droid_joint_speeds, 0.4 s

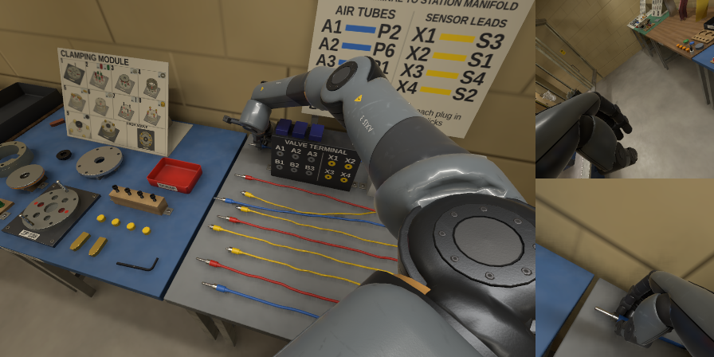R joints 78 52 -114 46 -100 43 -91, 702 -426 16, 9 4 -100, 53 -85 1, 7, tips 16 37 123, 25 59 124, 6 61 124, -13 40 64. L joints 118 146 -67 110 -94 110 -155, 246 524 510, 0 1 -100, -68 -73 -1, 22, tips 16 -28 124, 25 -66 124, 6 -66 124, -13 -40 66. Torso joints 722. Base. Head -35 48. Camera 114 -45 615, 55 -38 -74, -57 -82 0

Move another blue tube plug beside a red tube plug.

[0.03, 0.03, 0.00, 0.04, -0.01, 0.02, 0.00, 1.00, 0.000, 0.000, 0.000, 0.000, -0.003, 0.001, 0.000, -0.004, -0.001, 0.000, 0.000, -0.007, 0.00, 0.00, 0.00, 0.00, 0.00, 0.00, 0.00, 0.77, 0.000, 0.000, 0.000, 0.000, 0.000, 0.000, 0.000, 0.000, 0.000, 0.000, 0.000, 0.000, 0.000, 0.000, 0.000, 0.000, 0.00, 0.00]
